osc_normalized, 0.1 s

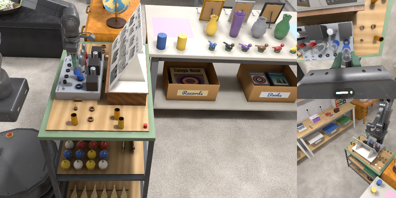R 462 17 220, 0 0 -100, 1 -100 0, 29. Base. Camera 712 -1134 1068, 7 73 -68, 100 -3 7

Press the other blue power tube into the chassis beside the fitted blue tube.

[0.000, 0.002, -0.095, 0.000, 0.000, 0.000, 0.71, 0.000, 0.000, 0.000]
